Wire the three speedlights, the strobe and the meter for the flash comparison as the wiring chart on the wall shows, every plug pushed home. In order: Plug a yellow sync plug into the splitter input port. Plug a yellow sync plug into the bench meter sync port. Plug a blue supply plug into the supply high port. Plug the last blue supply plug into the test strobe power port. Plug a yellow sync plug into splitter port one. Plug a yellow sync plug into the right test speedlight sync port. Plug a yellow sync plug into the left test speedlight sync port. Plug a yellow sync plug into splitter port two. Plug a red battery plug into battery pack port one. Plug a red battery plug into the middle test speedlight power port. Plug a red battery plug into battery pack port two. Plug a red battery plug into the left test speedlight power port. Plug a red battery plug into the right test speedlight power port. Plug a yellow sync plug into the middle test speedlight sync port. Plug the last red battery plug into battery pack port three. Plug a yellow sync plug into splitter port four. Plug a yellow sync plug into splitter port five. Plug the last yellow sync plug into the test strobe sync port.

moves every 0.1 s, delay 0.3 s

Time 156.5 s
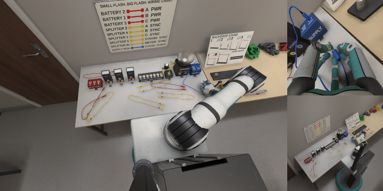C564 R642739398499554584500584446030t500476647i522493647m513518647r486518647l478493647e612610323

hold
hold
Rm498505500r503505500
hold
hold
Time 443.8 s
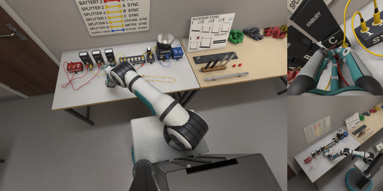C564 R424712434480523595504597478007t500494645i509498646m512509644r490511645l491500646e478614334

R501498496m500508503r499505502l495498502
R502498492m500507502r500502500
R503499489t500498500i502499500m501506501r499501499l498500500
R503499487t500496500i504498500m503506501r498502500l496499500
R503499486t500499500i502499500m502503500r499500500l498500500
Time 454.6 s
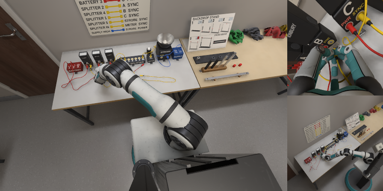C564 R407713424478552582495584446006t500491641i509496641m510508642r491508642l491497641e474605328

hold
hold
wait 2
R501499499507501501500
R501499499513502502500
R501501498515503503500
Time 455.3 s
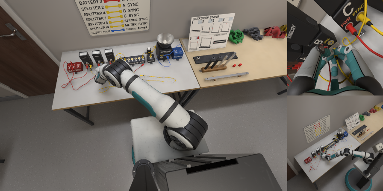C564 R407713425477551583494584446006t500491641i509496641m510508642r491508642l491497641e474605328

R501500498514503503500
R501500498510502502500
hold
hold
hold
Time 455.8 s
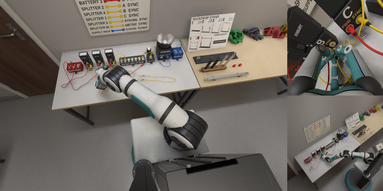C564 R407713425479532592489593465006t500491641i509496641m510508642r491508642l491497641e472613326

hold
hold
R501498499
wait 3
R501498502
R500498504
R500498505
R500498504
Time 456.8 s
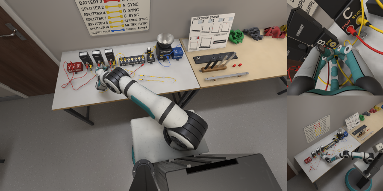C564 R407713425479530593488594467006t500491641i509496641m510508642r491508642l491497641e472615326

R500498504
R500499504
R500499504
R500498503
R501498503
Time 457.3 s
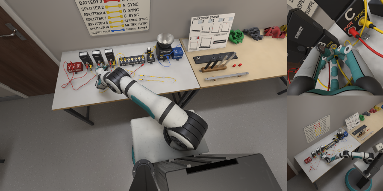C564 R407713427480530593488594467006t500491641i509496641m510508642r491508642l491497641e472617327

R501498502500500500500
hold
hold
R500498504
R500498508
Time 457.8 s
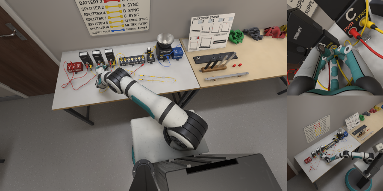C564 R406713429480530593489594467006t500491641i509496641m510508642r491508642l491497641e473618327

R500498509
R499497510i472510475l529509475
R499498513
R499498513
hold
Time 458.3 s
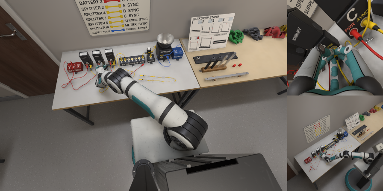C564 R406713431480531593489594467006t500491641i509497641m510508642r491508642l491497641e473619328

hold
R500498506
R501498501
R502498499
R502498497
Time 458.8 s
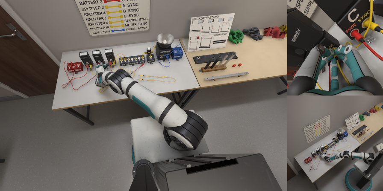C564 R405713432480531593489594467006t500491640i509497641m510508642r491509642l491498641e473621329

hold
Rl529509474
hold
hold
R501498501
R501498504t500518487r521475473l528509475
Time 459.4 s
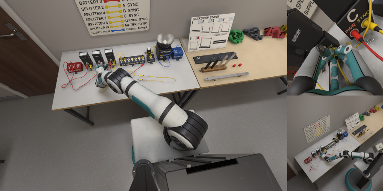C564 R406713430480530593488594467007t500491641i509496641m510508642r491508642l491497641e473619327

Rt500512492i479507484m482481482r516481482l521507484
R501498502t500499501i495502498m493495496r506495496l505501498
R501498501t500490505i508498505m501507503r498506503l492497505
R501498500t500490505i510498505m502508504r497508504l489497505
R501498499i511498505m502509504r497508504l489497505
R501498496i505499502m502505502r498505502l495498502
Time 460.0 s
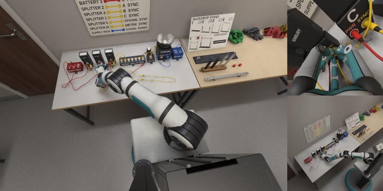C564 R406713431480530593489594467008t500490642i510496642m510508643r491509643l491497642e473620328

R502498492m500501500r500501500
R503498489t500498500m501500500r500501500l499500500
R503498487t500496500i503499500m502502500r498502500l497499500
R503499485t500499500i501499500m501500500r499501500l499500500
R504499484t500496500i504498500m502503500r498503500l497499500
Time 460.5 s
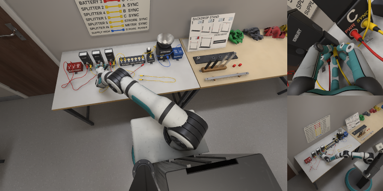C564 R406713430480530593488594467025t500480647i520494647m512517647r488517647l480493647e473618327

R504499485t500494500i505498500m503505500r497504500l495498500
R503498490r497504500
Rt500497500
hold
Rl499500500
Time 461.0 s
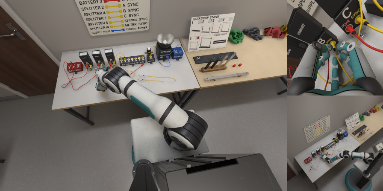C564 R408713422479530593489594467033t500475647i523492647m514520647r486520647l477492647e471614325

R502497499
R504487495
R507476491499501500500
R514466489498505502500
R523465490496511505500t500502500i497501500m499498500r501498500l502501500
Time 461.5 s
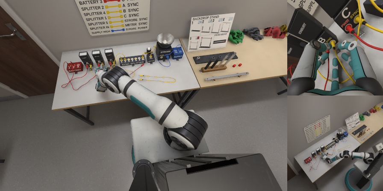C564 R408712421480530593489594467040t500472647i526491647m516523647r484522647l474491647e471613325

R531475496493519508500t500505500i494502500m497495500r503496500l505502500
R536488502490525511500t500505500r503496500l505502500
R537496506489527512500t500505500i494502500m496495500r503496500l506502500
R537498508490528513500t500505500i494502499m496495499r503495500l506502500
R537500509490528514500t500505500i494502499m496495499r503495500l506502500
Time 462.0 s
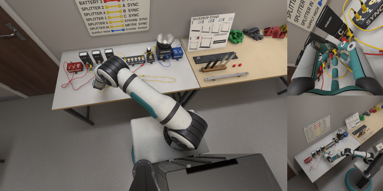C564 R419698418495537593473589463034t500475647i523492647m515520647r485520647l476492647e472595323

R536501509490528514500t500505500i494502500m497495500r503495500l506502500
R535502509490527515500t500505500i495502500m497496500r504495500l506502500
R534503508490526515500t500505500i495502500m497496500r504495500l506502500
R534503509490526515500t500505500i494502499m497495500r504495499l506502499
R534503509491526516500t500505500i494502499m497495500r504495499l507502499
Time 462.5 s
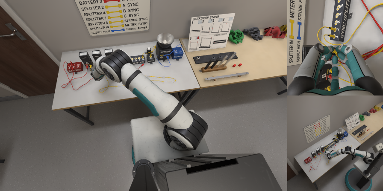C564 R439699422527556578436571471018t500483647i515495647m510513647r490514647l484495647e476591326

R533503509491526516500t500505499i494502500m496495499r504495499l507502500
R533503509491526516500t500506499i493502501m495493501r504494500l508502501
R532504509491526517500t500507499i493502501m495493501r505493501
R532506509492525517500l507502499
R532506509492525517500t500506497i490503496m493490496r506491496l510503496
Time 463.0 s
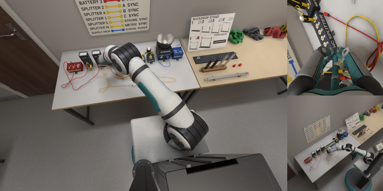C564 R457702426539577550411545499008t500488648i510497649m507510648r493510648l490497649e484589334

R533507508492525517500t500508495i488504494m492488494r508488494l512504494
R532508508492525518500
R531510508492525518500l511504495
R531511508492525518500m492490494r508490494l510504495
R529512507493524517500i490505495
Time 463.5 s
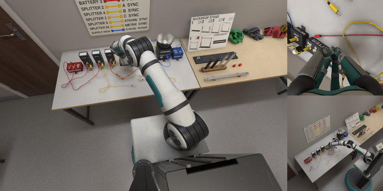C564 R473707430528594521409519538005t500489649i508497651m506508652r494508652l492497651e497590343

R523511505494520515500t500508496
R516509503496514511500m492490494r508491494
R509505501498507506500i490505495l508505496
Rt500507495m492490494
R501498499i491505495m492490494r508491494l507505496
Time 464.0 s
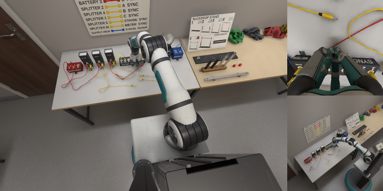C564 R486713433503600501430501571004t500488649i509496651m507508652r496507651l493496651e511594351

R501499499500500500500t500507496m492490494
R501500499t500507496i492505495m492490494l506505495
R501508499m492490494r508492494
R501516498t500507496m492490494l505505495
R501517498t500506496i493505495m492490494r506493495
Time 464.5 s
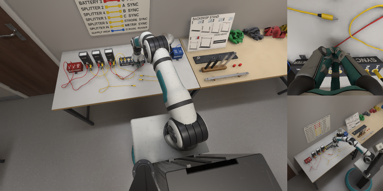C564 R487714434500600500432500574005t500487648i508496651m508507652r497507650l494496650e514595353

R501512499
R501505499500500500500t500511494i483508490m485483489r509488492l516507491
R501502498500501500500t500523485i465514475m474468473r518474477l534512476
R502502492500507500500t500533475i451519456m465457453r526463459l548516457
R504502486500512500500t500533474i450519453m464458451r526462457l549516454
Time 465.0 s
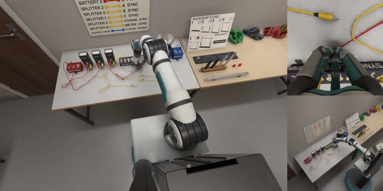C564 R487721434500600500432500574003t500488647i510495651m511507652r501503648l491497650e514599354

R505502480499515500500
R506501477499516500500t500531475i450519452l548514454
R506501478499516500500l548514454
R506501481500515500500m462458450r524462457
R504501488500509500500l549514453
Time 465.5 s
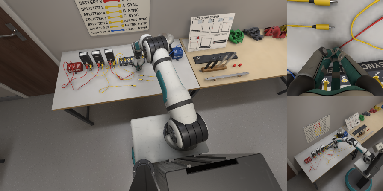C564 R488721428500600500447500585000t500492646i508495651m511505652r503502647l494499650e514595353

R502500494499503500500t500530476i452518455m464460454r523462458l546513457
R502495498t500522483i461515467m469469467r516472472l537510469
R502489498t500511494i481509486m482487487r504489490l517504488
R501482499t500498500i503502497m494503495r492506499l495497498
R501481499t500493500i510499498m500506495r487513502l489495499
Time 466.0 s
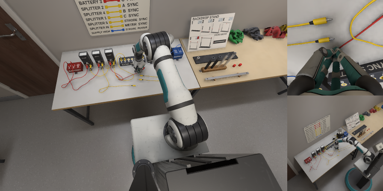C564 R490721422500600500461500592000t500492646i508495651m512504652r503502647l494499650e514589351

R501486500t500490500i509498496m503510497r488511499l490494497
R501495499t500488500i510497497m503509497r489512500l491495497
Rl493497498
hold
Rr498502501
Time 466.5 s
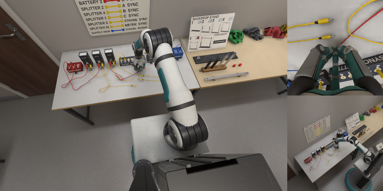C564 R490714422500600500461500592017t500484646i515494647m512513648r492513647l484495647e515584350

hold
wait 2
R502497500500494500500i501500500m500501500l499500500
R503495502501487500500
R504495503501479500500
R505496504501473500500
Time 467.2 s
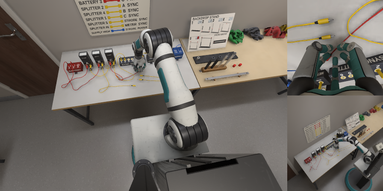C564 R490714422500600500461501592030t500477646i521492646m514518647r487519647l478493646e515584349

R506496504501471499500
R506497505501470499500
R506498505500470499500
R506498505500471499500
R506498505500471499500
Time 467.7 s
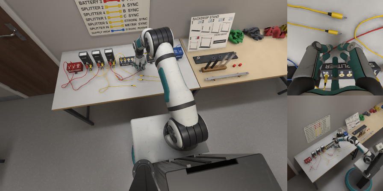C564 R492712424501600501429500570030t500477646i522492646m514519647r487519647l478493646e516583349

R506499504501471499500
R506499505501471499500
R506499505500471498500
R506500505500471498500
R506501505500471498500
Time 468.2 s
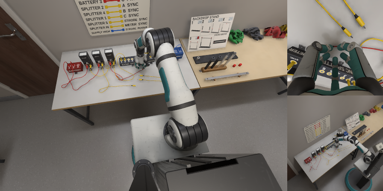C564 R494712427502600502403501523030t500477646i522492646m514519647r487519647l478493646e517584350

R506501504500471499500
R506502504500471499500
R506502505500471498500
R505503505500471498500
R504503503499476498500
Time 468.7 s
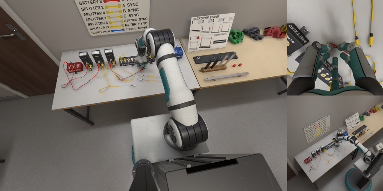C564 R497712430503600504405504469030t500477646i522492646m514519647r487519647l478493646e518586351

R504503501499483499500
R502501500500491500500
hold
hold
hold
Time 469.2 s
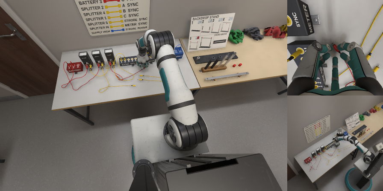C564 R499714433504600504429506430030t500477646i522492646m514519647r487519647l478493646e518589352

R501499500
hold
hold
hold
R501506498500502500500
R500513497500504500500
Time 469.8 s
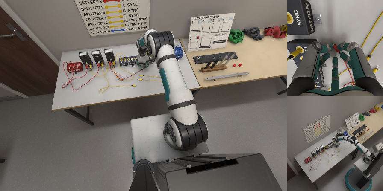C564 R499715433504600504431506428030t500477646i522492646m514519647r487519647l478493646e518589352

R500514497
R501510499
R502506500
R502504500t500501500i499501500m499499500r501498500l501500500
R502502501t500504500i496502500m498497500r502497500l504501500
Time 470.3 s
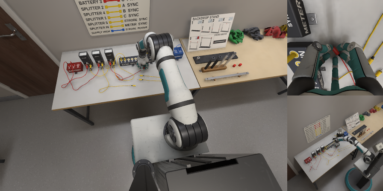C564 R499720432504600504428506431030t500477646i522492646m514519647r487519647l478493646e518592353

R503501501t500501500i498501499m498498499r502497499l502501499
Ri498500499m499498499
R502500500501500499500
R501499499506500494500
R499498497511500488500
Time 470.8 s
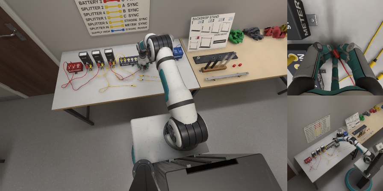C564 R500721433504600504428506431027t500479646i520494646m513518647r487517647l480494646e518594354

R498497496515500485500t500501500m498499499l501500500
R497496496516500483500i500501500
R497497496517500482500
R496497496518500482500
R497498496517500483500
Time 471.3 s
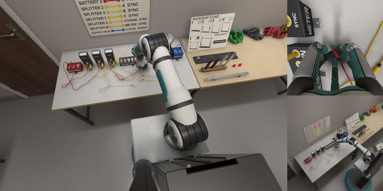C564 R500721433522595521431530434025t500479646i519493646m513517646r488516646l480494645e513591351

R497498496516500484500
R498499498511500490500
hold
hold
hold
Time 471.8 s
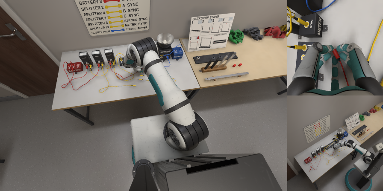C564 R499720432546577544445564446025t500479646i519494646m513517646r488516646l481494645e501593347

hold
R500499498505500494500
R499499497510500489500t500499500m499500500
R498499496512500488500i501499500m500501500r500501500l499500501
R499500497512500488500i502499501m500502501r499502500l498499501
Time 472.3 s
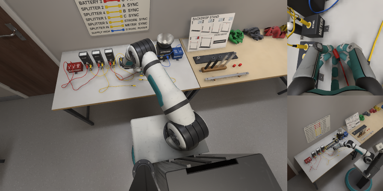C564 R499719432549573548447568450025t500479646i519494646m513517646r488516646l481494645e500594346

R499501497512500487500
R499502497512500488500r500503501
R500502498508500492500m500504501r499504501
Rm500506502r499506502
Rm500507502r499507502
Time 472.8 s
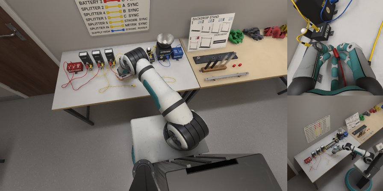C564 R497718431563549561465587466024t500478646i521493646m513515646r488514645l479493646e492604344

Rm500507502
Ri499500500m499504501r500505502
Rt500504500i496501500m496500501r502500501l504501500
Ri495501500m496499501r502499501
Rt500504501i495502500m499503501r500503501l504502500
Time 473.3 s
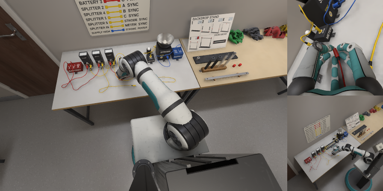C564 R497718431565543563469590470024t500478646i521493646m513515646r488515645l479493646e491608344

Rt500504501i495502500l504502500
Rt500504500i495502500l504502500
R503501499500500500500t500506500i495502500l505501500
Rt500506500i495502500l505501500
Rt500505500i494502500l505501500
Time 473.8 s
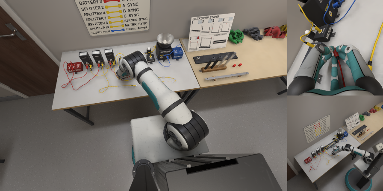C564 R497718431565543563469590470019t500484647i515495647m512513646r488513646l484495647e491608344

Rt500506500i494501500l505502500
R502502499t500507499i495501501l506502500
Ri498499498l508502501
Rt500507496i489502494m496497498r504498498l512503497
Rt500519487i472507480m486483487r514484487l525506480
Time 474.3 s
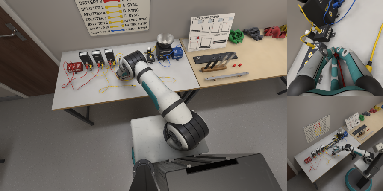C564 R497718431565543563469590470015t500490648i511498649m512514646r487514646l488497648e491608344

Rt500529477i459511465m478473474r522473474l537509462
Rt500531473i456512457m476470467r524471468l541510455
R502500500t500529475r524473470l540510458
R502494500m477471469
R502487499l540509459
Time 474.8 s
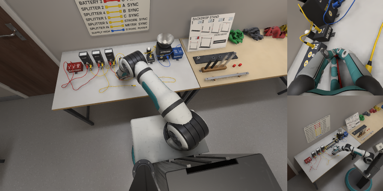C564 R497719431565543563469590470008t500495646i508500647m510511645r488510644l491500647e491608344

R502482499i457510458
R502482499
R501487500
Ri457510457
R501499499r525474471
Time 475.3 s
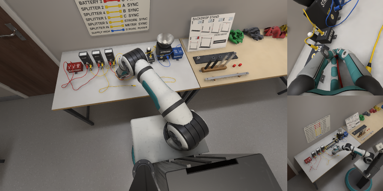C564 R497713431565543563469590470007t500496645i508501647m510511644r488510644l491500647e491604343

hold
R501498499
R501491498499500500500
R501483497497501500500
R499478493490503502500
R496478488482504504500
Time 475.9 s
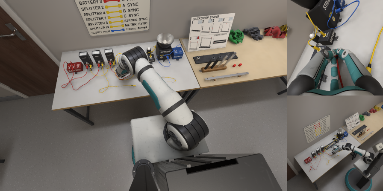C564 R497711431565543563469590470007t500496645i508501647m510511644r488510644l491500647e491601343

R495481485477504506500
R495485484476503508500
R495487484476501510500r525475472
R496489483477500512500
R496491483478499514500
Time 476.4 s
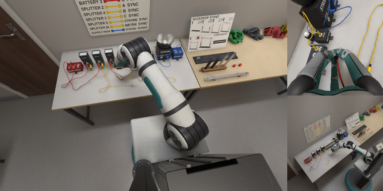C564 R496702425564562545462577449007t500496645i508501647m510511644r488510644l491500647e494588341

R496491482479498515500
R496492481480496517500i456510456
R495493480481495518500
R495493479483495519500i457510458r524473470
R494493479485495521500
